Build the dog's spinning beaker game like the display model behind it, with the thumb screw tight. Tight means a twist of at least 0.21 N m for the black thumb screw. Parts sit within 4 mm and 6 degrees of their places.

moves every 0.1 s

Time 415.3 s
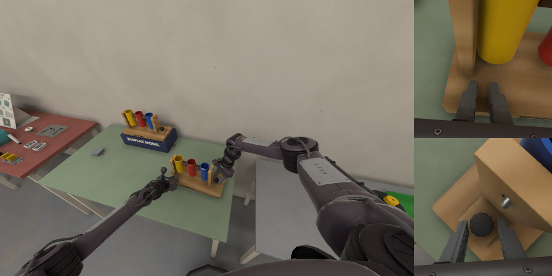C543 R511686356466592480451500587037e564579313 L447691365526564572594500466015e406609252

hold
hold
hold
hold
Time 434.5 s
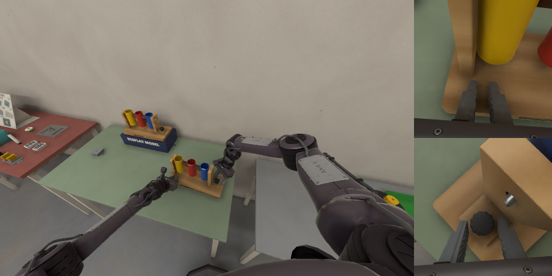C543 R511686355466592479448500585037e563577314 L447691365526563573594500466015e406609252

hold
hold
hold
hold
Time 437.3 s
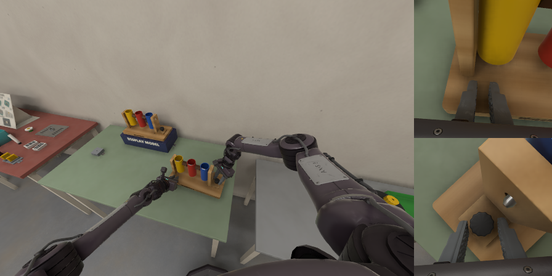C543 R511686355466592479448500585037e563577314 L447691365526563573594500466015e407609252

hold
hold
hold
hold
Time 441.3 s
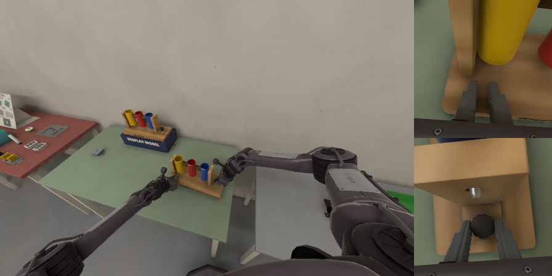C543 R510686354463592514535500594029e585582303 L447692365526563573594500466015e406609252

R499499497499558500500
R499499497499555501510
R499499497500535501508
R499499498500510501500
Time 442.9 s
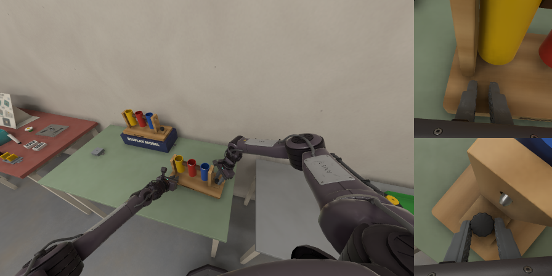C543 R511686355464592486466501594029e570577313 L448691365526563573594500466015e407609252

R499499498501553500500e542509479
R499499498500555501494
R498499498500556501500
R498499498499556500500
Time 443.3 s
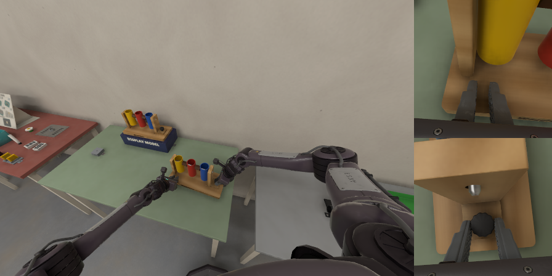C543 R510686354466592518546499589029e585581304 L447691366526563573594500466015e406609252

R498499499499556501500
R497499499500554501510
R498498499500536501508
R498498499500512501500
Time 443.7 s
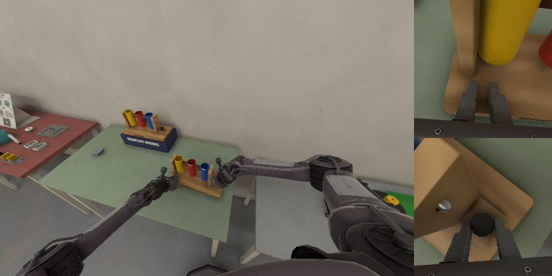C543 R511686354487592537593499536029e583588302 L448691366526563573594500466015e407609252

R499498499500483501500
R501500499499458500500
R501500500500446500500
R501500500500443500500
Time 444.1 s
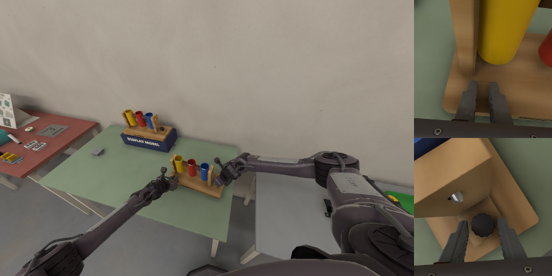C543 R510686354471592526565500576037e586583303 L447691366526563573594500466015e407609253

R500500500500443500500
R499500501500444500500
R499500500499444500500
R499499500499446500488
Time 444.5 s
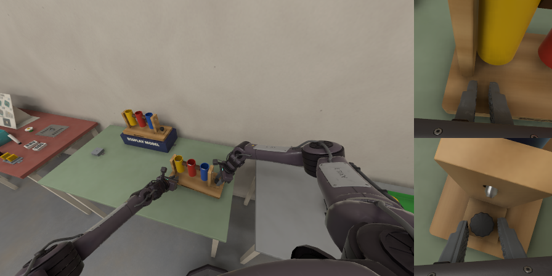C543 R511687355462592494486500599037e575578310 L447691366526563573594500466015e406609252

R499497500500464501500
hold
R501500496500517499500
R500500498501542500500
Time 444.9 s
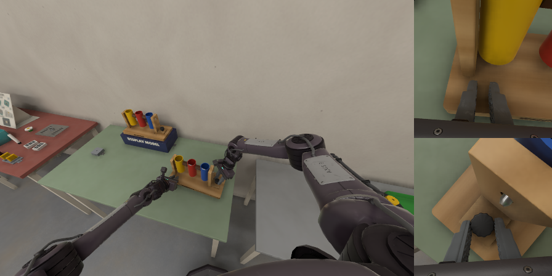C543 R511686354464592486465501594029e570577313 L448691365526563573594500466015e407609252

R500500498500554500500
R500500498500557500494
R499499498500557500500
R498499498499557500500
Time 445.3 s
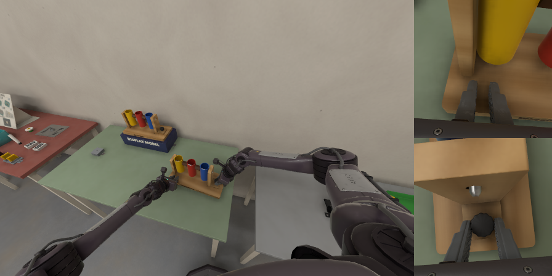C543 R510686354466592518545499589029e585582303 L447691366526563573594500466015e406609253

R498499498499557501500
R498499498500555501510
R498499498500537501508
R498499498500513501500
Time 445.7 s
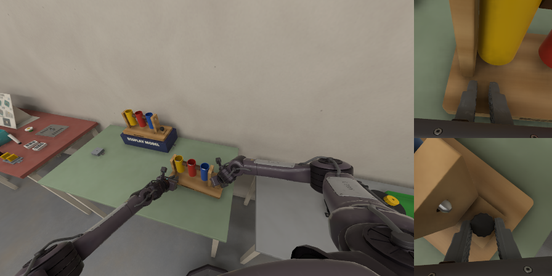C543 R510686354485592536592499539029e584589301 L447691366526563573594500466015e407609252

R499499499500483501500
R501500499500458500500
R502499501500446500500
R501500501500444501500
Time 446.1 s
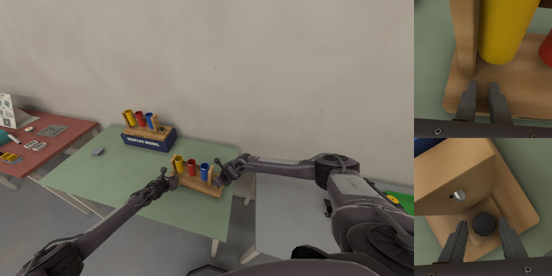C543 R510686354474592528572499569039e586584302 L447691366526563573594500466015e407609253

R500500501500444501500
R499499500500444500500e471485523
R498498500500444500500
R499499500500446500500
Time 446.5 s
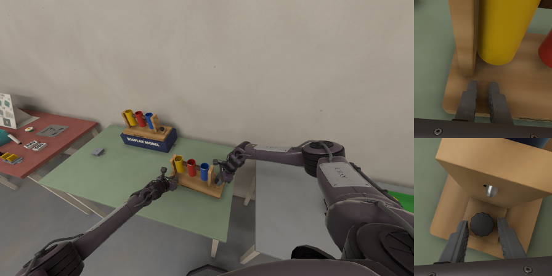C543 R510686355461592495486500599037e576578310 L447691366526563573594500466015e407609252

R499499499500463500500
R499497500500485500500
R501499498
hold
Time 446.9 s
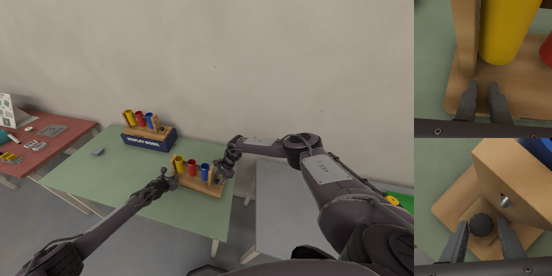C543 R511686355465592482454500589037e566576314 L448691365526563573594500466015e407609252

hold
hold
hold
hold
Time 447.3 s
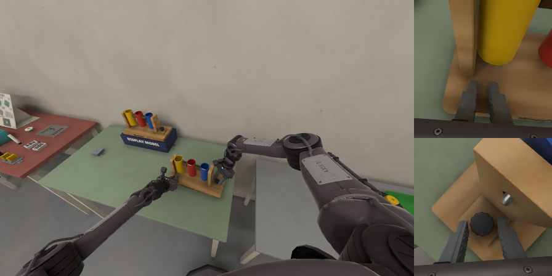C543 R511686355465592482454500589037e566576314 L447691365526563573594500466015e407609252

hold
hold
hold
hold
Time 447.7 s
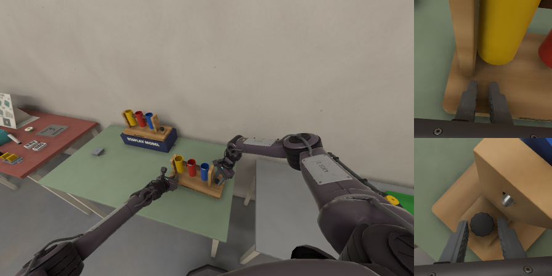C543 R511686355465592482454500589037e566576314 L447691365526563573594500466015e407609252

hold
hold
hold
hold
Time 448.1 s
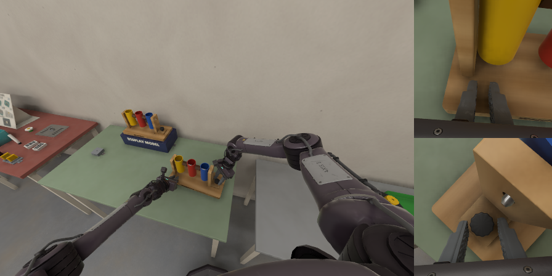C543 R511686355465592482454500589037e566576314 L447691365526563573594500466015e407609252

hold
hold
hold
hold
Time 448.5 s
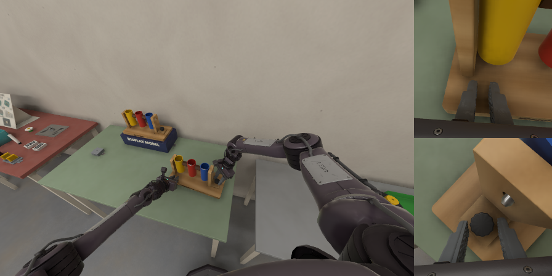C543 R511686355465592482454500589037e566576314 L447691365526563573594500466015e407609252

hold
hold
hold
hold
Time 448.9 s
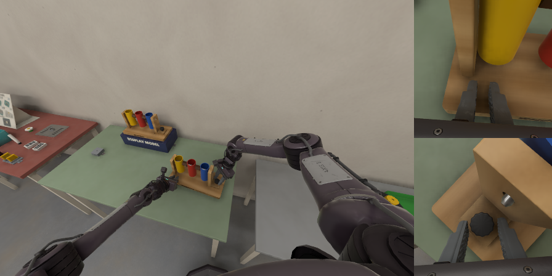C543 R511686355465592482454500589037e566576314 L447691365526563573594500466015e407609252

hold
hold
hold
hold
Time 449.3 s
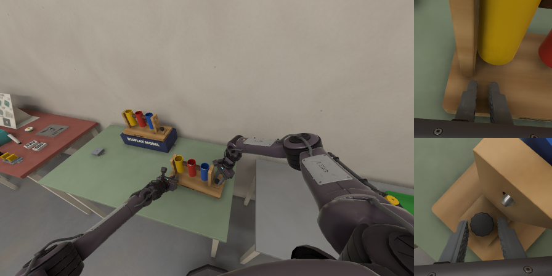C543 R511686355465592482454500589037e566576314 L447691365526563573594500466015e407609252

hold
hold
hold
hold
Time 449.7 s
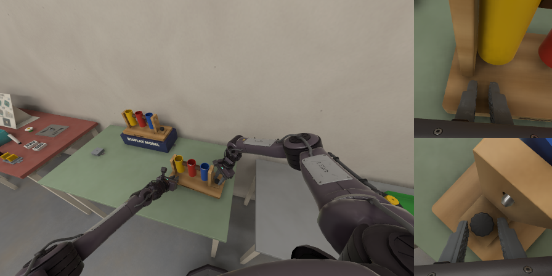C543 R511686355465592482454500589037e566576314 L447691365526563573594500466015e407609252

hold
hold
hold
hold
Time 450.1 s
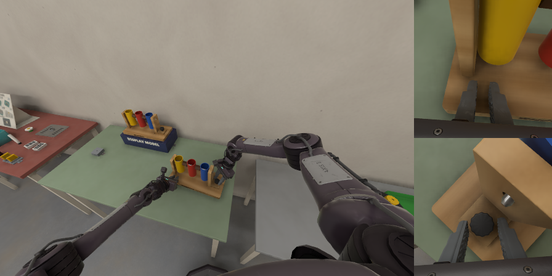C543 R511686355465592482454500589037e566576314 L447691365526563573594500466015e407609252

R499499499500500500488
hold
R500500498500505500500
R500500497500525499500
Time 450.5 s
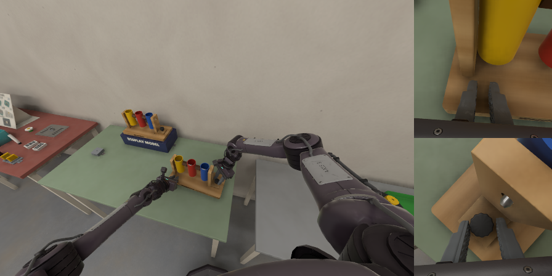C543 R511686355464592482457500590029e567577314 L448691365526563573594500466015e407609252

R500500497500545500500
R500500497500554500500
R500500497500556500494
R499500497500556500500
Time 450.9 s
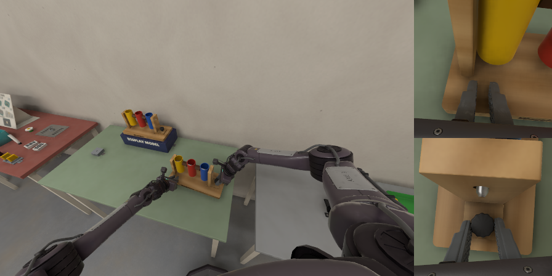C543 R510686354463592512530500596029e583581305 L447691365526563573594500466015e406609252

R499500497500557501500
R498500497499556501500
R498499497499552501510
R498499497499532501508
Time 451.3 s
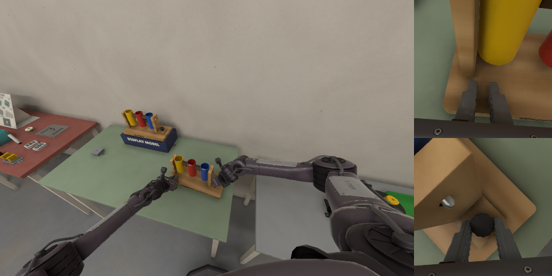C543 R511686354484592536590499543029e585588300 L447691366526563573594500466015e407609252

R499499498500507500500
R499499498500478500500
R501500499499457500500
R501500501499448501500
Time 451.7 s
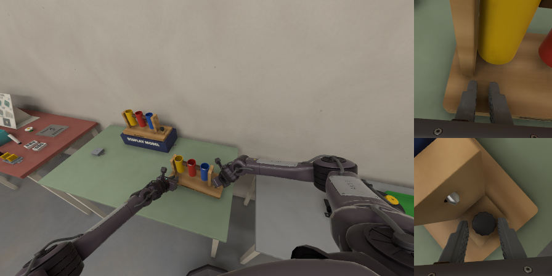C543 R510686354476592531578499563037e586586301 L447691366526563573594500466015e407609253

R501500501500446501500
R500500501500446500500
R499499500500446500500
R498499500500446500500
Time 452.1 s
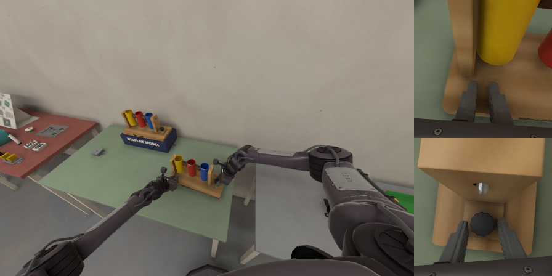C543 R511687354461592503508500600037e580581307 L447691366526563573594500466015e406609252

R499499500500450500488
R499498500500470500500
R499498499500494500500
R500500496500521500500
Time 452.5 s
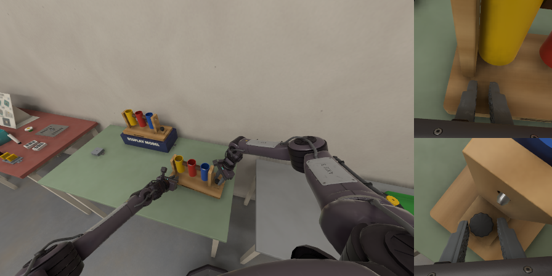C543 R511686354464592485463501593029e570578312 L448691365526563573594500466015e407609252

R500500497500543500500
R500499497500553500500e536510479
R499499497500554500494
R499499497500554500500
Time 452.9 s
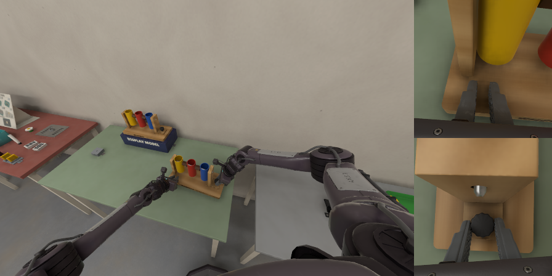C543 R510687354463592513533500594029e584582304 L447691365526563573594500466015e406609252

R499499497500554501500
R498499497500554501500
R498499497500550501510
R498499498500531501508
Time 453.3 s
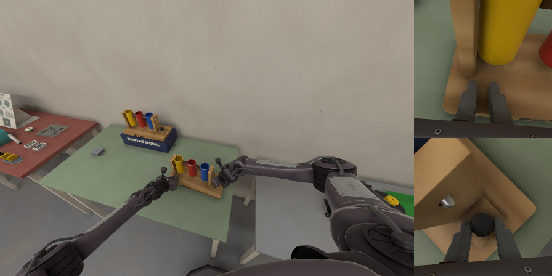C543 R510687354484592536590499543029e585588300 L447691365526563573594500466015e407609252

R499499498500507501500
R499499499499479500500
R500499499499457500500
R501499501500448501500
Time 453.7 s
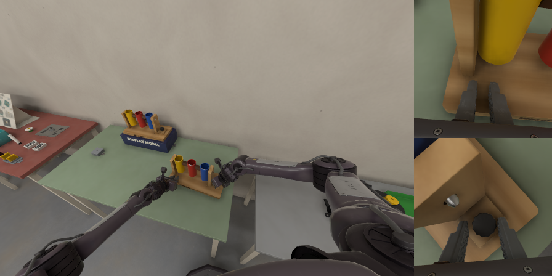C543 R510687354476592530578500563037e586586301 L447691366526563573594500466015e407609253

R502500501500446501500
R500499501500446500500
R499499500500446500500
R498499500500446500500
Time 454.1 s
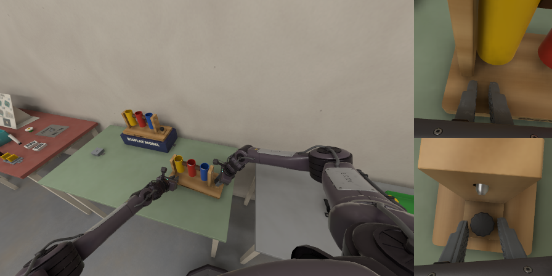C543 R511687354461592503508500600037e580581307 L447691366526563573594500466015e406609252

R499499500500450500488
R499498500500470500500
R499498499500494500500
R500500496500522500500
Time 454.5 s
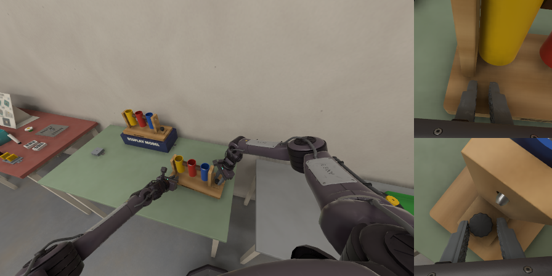C543 R511687354464592485463501593029e570578312 L448691365526563573594500466015e407609252

R500500498501543500500e537507482
R500500498500553500500
R500499498500554500494
R499499498500554500500
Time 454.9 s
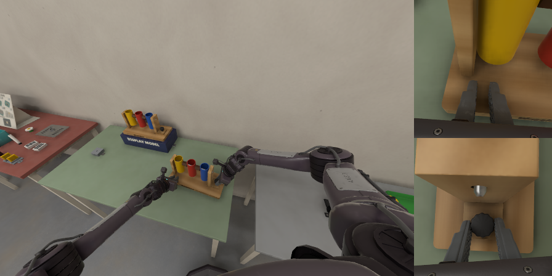C543 R510687354463592513533500594029e584582304 L447691366526563573594500466015e406609253

R499499497500555501500
R498499498500555501500
R498499497500551501510
R498499498500531501508
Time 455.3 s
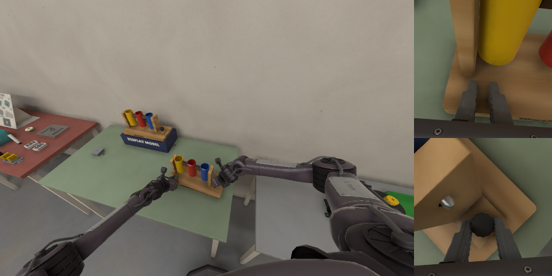C543 R510687354484592536591499542029e584589300 L447691366526563573594500466015e407609252

R499499498500507501500
R500499499500479500500
R501499500500457500500
R501499501500448500500
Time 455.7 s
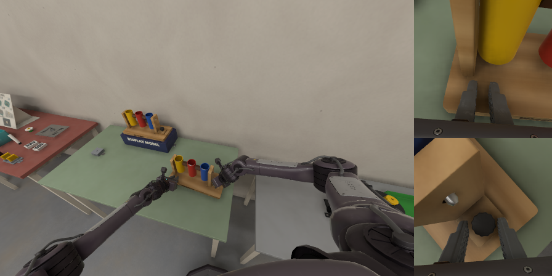C543 R510687354479592533584499555037e586586301 L447692366526563573594500466015e407609253

R501499501500446500500
R500499501500446500500
R499500500499446500500
R498500499499446500500
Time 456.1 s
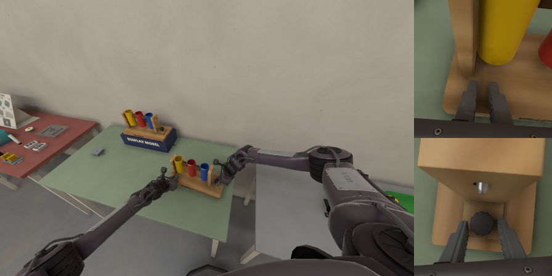C543 R511687354461592503507500600037e580581307 L447692366526563573594500466015e407609253

R498499500500450501500
R499498500500469500500
hold
R500499498500499500500
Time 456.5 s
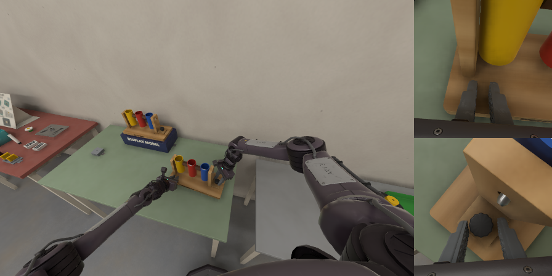C543 R511687354464592484461500592037e569578312 L448691365526563573594500466015e407609252

hold
hold
hold
hold
